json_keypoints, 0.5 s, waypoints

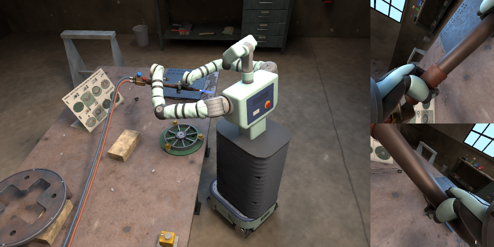R 567 112 188, 13 26 -96, 89 -46 -1, 0, tips 13 38 102, 19 40 104, 4 35 100. L 643 265 276, 14 26 -96, -89 47 0, 0, tips 12 -33 101, 18 -47 102, 5 -41 99. Base. Camera -774 1064 1361, 60 -44 -67, -64 -77 -7
{"right": {"points": [550.9, 80.1, 302.3, 557.7, 116.5, 187.7, 575.4, 107.2, 187.6], "thumb": [13.0, 38.0, 102.2], "index": [19.2, 40.5, 104.5], "middle": [4.4, 34.7, 100.3]}, "left": {"points": [627.2, 234.0, 390.5, 634.6, 269.9, 275.7, 652.3, 260.6, 275.7], "thumb": [11.8, -33.2, 101.3], "index": [17.5, -46.6, 102.2], "middle": [4.8, -40.5, 99.4]}, "base": [0.0, 0.0, 0.000]}

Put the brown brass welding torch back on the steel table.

{"right": {"points": [545.9, 84.8, 305.1, 552.9, 119.8, 190.1, 570.7, 110.6, 190.1], "thumb": [10.0, 55.1, 94.1], "index": [14.5, 23.4, 95.1], "middle": [3.7, 29.3, 96.6]}, "left": {"points": [622.7, 230.3, 396.7, 630.3, 266.4, 282.1, 647.9, 256.9, 282.0], "thumb": [15.7, -54.4, 90.3], "index": [17.2, -35.9, 98.5], "middle": [4.7, -39.3, 98.7]}, "base": [30.1, -22.5, -0.022]}
